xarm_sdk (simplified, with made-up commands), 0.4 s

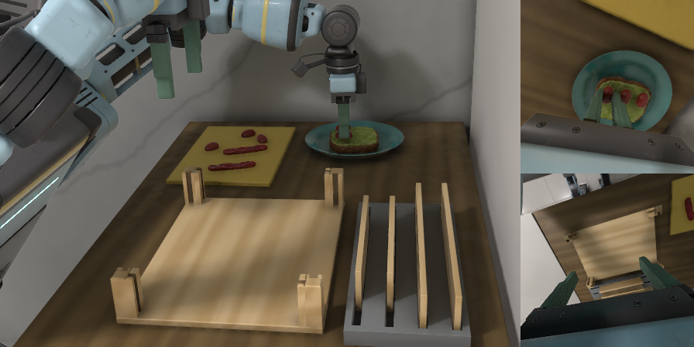R 430 45 293, 0 0 -100, 0 100 0, 110. L 587 515 47, 1 -1 -100, -14 99 -1, 17. Base. Camera 765 -873 557, -23 89 -39, 97 22 -6
right.set_servo_cartesian([429.6, 44.8, 292.6, 180.0, 0.0, -180.0])
right.set_gripper_position(850)
left.set_servo_cartesian([587.4, 515.4, 46.9, -179.3, 0.5, -172.0])
left.set_gripper_position(133)
base.move(0.0, 0.0, 0.0)

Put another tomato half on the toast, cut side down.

right.set_servo_cartesian([429.6, 44.9, 292.7, 180.0, 0.0, -180.0])
left.set_servo_cartesian([587.4, 515.4, 38.9, -179.3, 0.6, -172.0])
left.set_gripper_position(123)
